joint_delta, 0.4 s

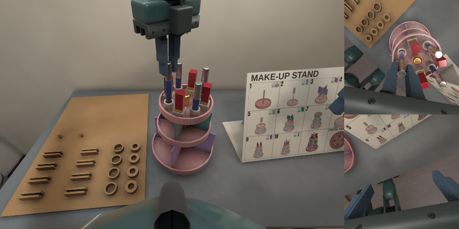R joints 137 80 -102 121 -64 115 -125, 302 -351 319, -1 -1 -100, -16 -99 1, 110. L joints 129 13 -104 86 -52 91 -74, 416 8 338, 0 1 -100, 62 -79 -1, 15. Torso joints 317. Base. Camera 111 0 498, 71 0 -70, 0 -100 0

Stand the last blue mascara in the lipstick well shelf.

L491503496514492486506485 B500500500
